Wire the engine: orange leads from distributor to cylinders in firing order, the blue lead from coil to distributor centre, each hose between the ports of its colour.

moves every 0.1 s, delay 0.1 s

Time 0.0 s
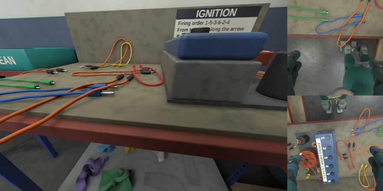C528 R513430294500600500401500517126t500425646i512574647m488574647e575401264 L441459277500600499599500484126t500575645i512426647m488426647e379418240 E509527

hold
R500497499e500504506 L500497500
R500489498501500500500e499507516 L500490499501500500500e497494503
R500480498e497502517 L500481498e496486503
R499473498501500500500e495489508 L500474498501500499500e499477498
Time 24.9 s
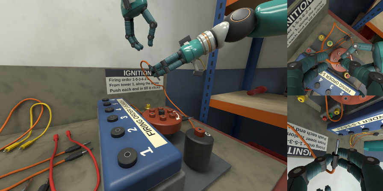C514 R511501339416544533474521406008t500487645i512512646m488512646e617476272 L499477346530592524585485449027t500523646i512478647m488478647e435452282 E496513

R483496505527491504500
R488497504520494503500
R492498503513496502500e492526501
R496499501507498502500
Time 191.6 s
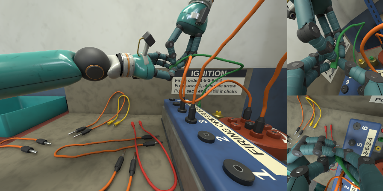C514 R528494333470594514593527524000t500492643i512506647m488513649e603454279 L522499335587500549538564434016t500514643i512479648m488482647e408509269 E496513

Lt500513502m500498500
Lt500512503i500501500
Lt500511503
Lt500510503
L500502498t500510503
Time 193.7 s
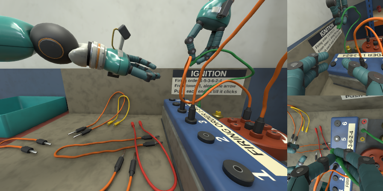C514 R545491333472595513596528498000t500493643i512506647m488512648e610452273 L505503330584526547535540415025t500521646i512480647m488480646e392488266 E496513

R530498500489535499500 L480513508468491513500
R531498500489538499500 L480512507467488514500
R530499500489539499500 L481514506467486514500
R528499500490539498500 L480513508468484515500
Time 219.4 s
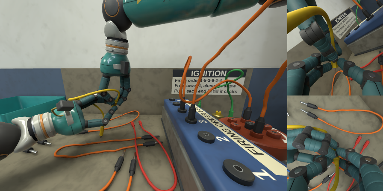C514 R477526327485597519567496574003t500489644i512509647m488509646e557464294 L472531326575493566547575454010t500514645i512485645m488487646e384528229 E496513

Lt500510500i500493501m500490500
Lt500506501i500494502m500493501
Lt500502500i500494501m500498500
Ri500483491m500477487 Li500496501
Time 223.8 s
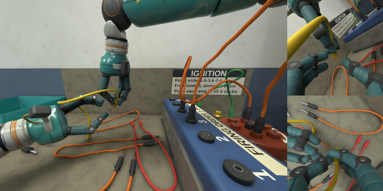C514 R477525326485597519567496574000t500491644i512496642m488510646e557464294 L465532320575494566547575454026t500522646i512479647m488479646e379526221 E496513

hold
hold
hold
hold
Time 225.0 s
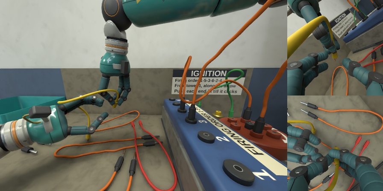C514 R477525326485597519567496574000t500490644i512497642m488510647e557464294 L465532320575494566547575454026t500522646i512479647m488479646e379526221 E496513

Rt500516492
Rt500514493i500515505m500482491
Ri500517506m500480491
Ri500517506
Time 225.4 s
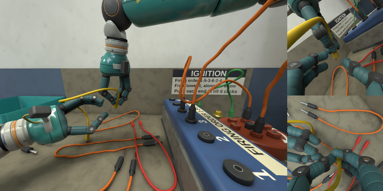C514 R477525326485597519567496574000t500495643i512503644m488514647e557464294 L465532320575494566547575454026t500522646i512479647m488479646e379526221 E496513

hold
hold
hold
hold
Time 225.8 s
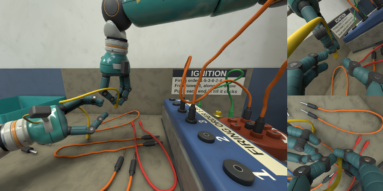C514 R477525326485597519567496574000t500495643i512505645m488514647e557464294 L465532320575494566547575454026t500522646i512479647m488479646e379526221 E496513

hold
hold
hold
hold
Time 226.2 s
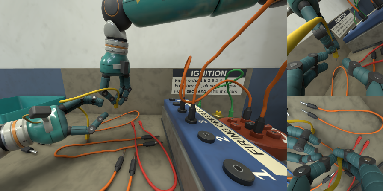C514 R477525326485597519567496574000t500495643i512505645m488514647e557464294 L465532320575494566547575454026t500522646i512479647m488479646e379525221 E496513

hold
hold
hold
hold
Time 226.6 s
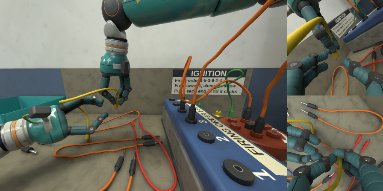C514 R477525326485597519567496574000t500495643i512505645m488514647e557464294 L465532320575494566547575454026t500522646i512479647m488479646e379525221 E496513

hold
hold
hold
hold
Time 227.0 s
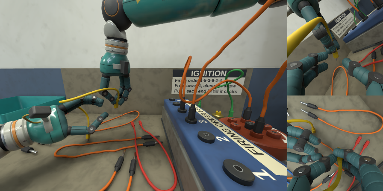C514 R477525326485597519567496574000t500495643i512505645m488514647e557464294 L465532320575494566547575454026t500522646i512479647m488479646e379525221 E496513

Lt500501500i500499500m500499500
hold
R500499500
R501493501501500501500
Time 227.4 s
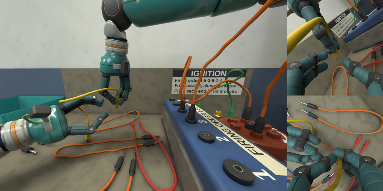C514 R477525326485597519567496574000t500495643i512505645m488514647e557464294 L465532320575494566547575454027t500523646i512478647m488478646e379526221 E496513

R503485503503500501500
R505474506505500500500
R506465508506500500500
R507458510508500501500
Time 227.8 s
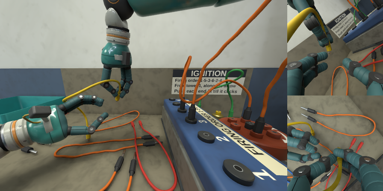C514 R478517328484596524567493574000t500495643i512505645m488514647e559461293 L465532320575494566547575454028t500523646i512478647m488478646e379525221 E496513

R508457511508500501500
R507459510507500500500
R506462508506500500500
R504469505505500500500
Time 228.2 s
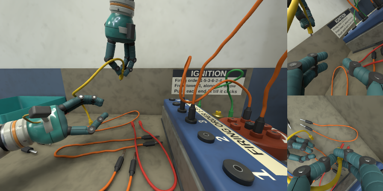C514 R482497333483592535567485572000t500495643i512505645m488514647e563449290 L465532320575494566547575454028t500523646i512478647m488478646e379525221 E496513

R502477503
R501483502501500500500
R500486501
R500487500
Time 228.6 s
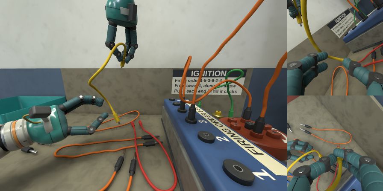C514 R483490334484591538567483572000t500495643i512505645m488514647e563446289 L465532320575494566547575454028t500523646i512478647m488478646e379526221 E496513

R500488499
R500488500 L499499497496501500500
R500487500 L499498493492503499500
R500486500 L500497486486505497500
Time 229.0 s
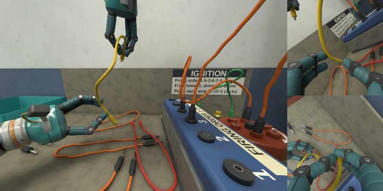C514 R483484334484591538568483572000t500495643i512505645m488514647e562444289 L465532319575496566547573450028t500523646i512478647m488478647e378524221 E496513

R500486500 L500496481480507496500
R500481500 L500495478477508496500
R500476500 L500495479477508496500
R500471500 L500497483481506496500
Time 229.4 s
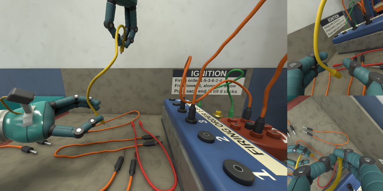C514 R483477334483591538568483572000t500495643i512505645m488514647e561441287 L465530311581509557545552428028t500523646i512478647m488478646e370508224 E496513

R500468500 L499498489488504498500
R500471500 L499499494494502499500
R500479500 L500499498
R500489500
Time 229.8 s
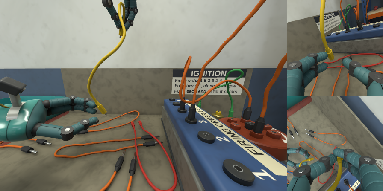C514 R483464334483591538567483572000t500495643i512505645m488514647e558435285 L465530307584515552543538418028t500523646i512478647m488478647e367496226 E496513

hold
hold
R500500500
hold
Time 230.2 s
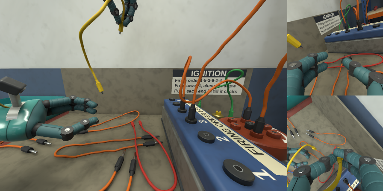C514 R483463334484591538567483572000t500495643i512505645m488514647e557434284 L465529307584515552543539418028t500523646i512478647m488478647e367496226 E496513

hold
hold
hold
hold
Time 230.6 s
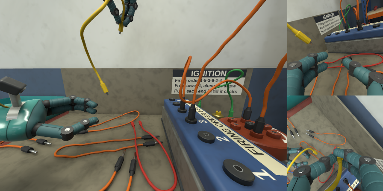C514 R483463334484591538567483572000t500495643i512505645m488514647e557434284 L465529307584515552543539419028t500523646i512478647m488478647e367496226 E496513

hold
hold
hold
hold
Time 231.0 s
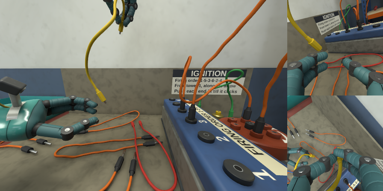C514 R483463334484591538567483572000t500495643i512505645m488514647e557434284 L465529307584515552543539419028t500523646i512478647m488478647e367496226 E496513

hold
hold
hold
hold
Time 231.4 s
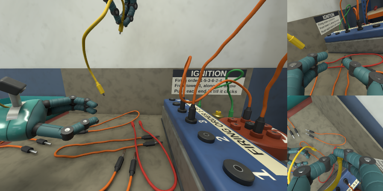C514 R483463334484591538568483572000t500495643i512505645m488514647e557434284 L465529307584515552543539419028t500523646i512478647m488478647e367496226 E496513

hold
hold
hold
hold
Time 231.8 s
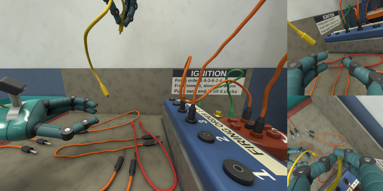C514 R483463334484591538568483572000t500495643i512505645m488514647e557434284 L465529307584515552543539419028t500523646i512478647m488478647e367496226 E496513

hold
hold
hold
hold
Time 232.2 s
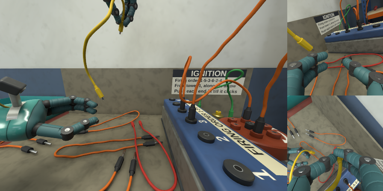C514 R483463334484591538568483572000t500495643i512505645m488514647e557434284 L465529307584515552543539419028t500523646i512478647m488478647e367496226 E496513

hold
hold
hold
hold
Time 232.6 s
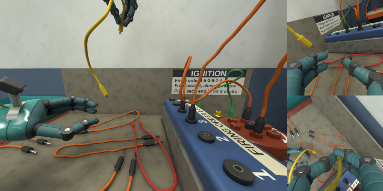C514 R483463334484591538568483572000t500495643i512505645m488514647e557434284 L465529307584515552543539419028t500523646i512478647m488478647e367496226 E496513

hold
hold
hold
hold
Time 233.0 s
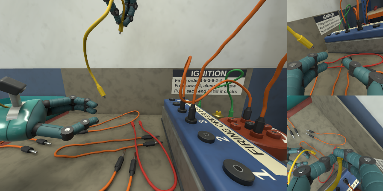C514 R483463334484591538568483572000t500495643i512505645m488514647e557434284 L465529307584515552543539419028t500523646i512478647m488478647e367496226 E496513

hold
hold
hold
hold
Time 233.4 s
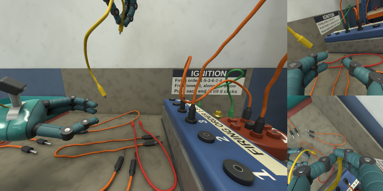C514 R483463334484591538568483572000t500495643i512505645m488514647e557434284 L465529307584515552543539419028t500523646i512478647m488478647e367496226 E496513

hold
L499499501498497497500m500499500
L498497501495494493500
L497496502492490487500
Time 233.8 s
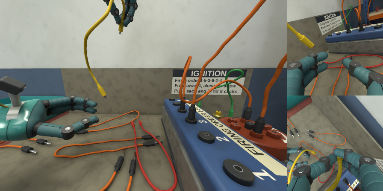C514 R483463334484591538568483572000t500495643i512505645m488514647e557434284 L464529307583514554547535419028t500523646i512478647m488478647e367497225 E496513

L496494503491487480500
L495493504490485473500
L493491505490485469500
L493492507491488466500
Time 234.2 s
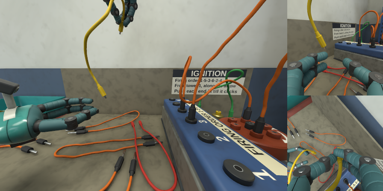C514 R483463334483591538567483572000t500495643i512505645m488514647e557434284 L463526309573497568568505427028t500523646i512478647m488477647e371515214 E496513

L496492509493491466500
L501492512496495472500
L505491514498497479500
L509491516499499488500
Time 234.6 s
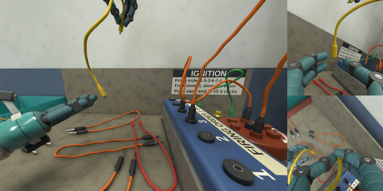C514 R483463334484591538568483572000t500496643i512505645m488514647e557434284 L462522313558473577570468436028t500523646i512478647m488477647e386537205 E496513

L511493516
L511494514
L509496512
L506497507
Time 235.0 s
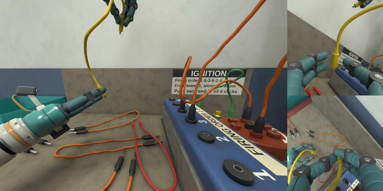C514 R483463334484591538568483572000t500496643i512505645m488514647e557434284 L466519320556470577567462437028t500523646i512478647m488477647e393543211 E496513

hold
hold
hold
L499502499499500501500t500495500i500505500m500504500
L499503498498501501500m500505500
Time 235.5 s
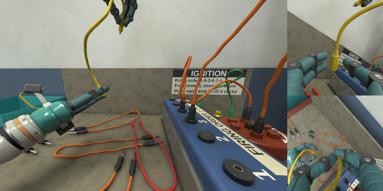C514 R483463334484591538567483572000t500496643i512505645m488514647e557434284 L467519321556470577568462437028t500523646i512478647m488477647e395544213 E496513

L500502498t500495500i500506500
Lt500495500i500506500m500505500
Lt500495500i500506500m500505500
Lt500495500i500506500m500505500
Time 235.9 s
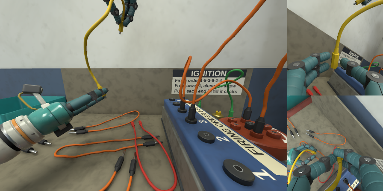C514 R483463334484591538568483572000t500496643i512505645m488514647e557434284 L467520320557472577567462437016t500517646i512485647m488483647e394543213 E496513

Lt500495500i500506500m500505500
Lt500499500i500501500m500505500
Lt500496498i500503498m500502499
Lt500492497i500506497m500505498
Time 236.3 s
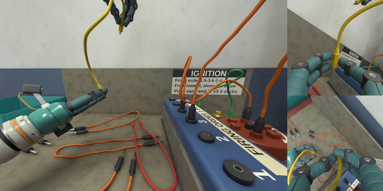C514 R483463334484591538568483572000t500496643i512505645m488514647e557434284 L467520320557472577567462437010t500514646i512488648m488486647e394543213 E496513

Lt500488495i500509496m500507497
Lm500508496
Lt500489495i500510496m500509496
hold
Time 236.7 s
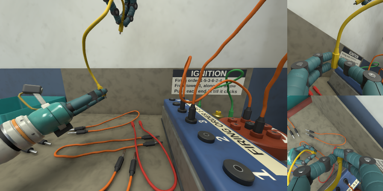C514 R483463334484591538568483572000t500496643i512505645m488514647e557434284 L467520320557472577567462437008t500513645i512488647m488486647e394543213 E496513

R501500500
R508499501 L500497500
R518497501 L500492500
R532496502499502501500 L500483500
